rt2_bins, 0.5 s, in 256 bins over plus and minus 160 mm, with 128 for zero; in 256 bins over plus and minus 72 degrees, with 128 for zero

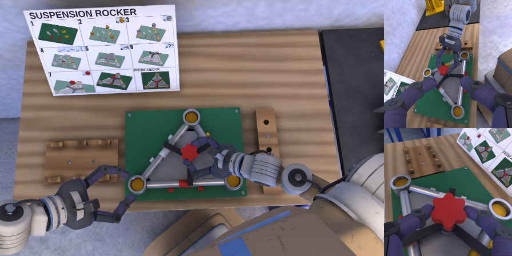R 329 -151 142, 71 41 -58, 50 -87 0, 39, tips 0 -27 146, 0 29 146. L 316 32 383, -15 -76 -63, -89 39 -26, 32, tips 0 25 146, 0 -24 147. Base. Camera 152 -15 1159, 22 -17 -96, -62 -78 0

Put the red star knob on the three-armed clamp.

0 128 128 122 128 128 128 179 128 113 132 128 148 135 128 128 128 128 128 128 190 128 128 128 128 128 128 128 128 128
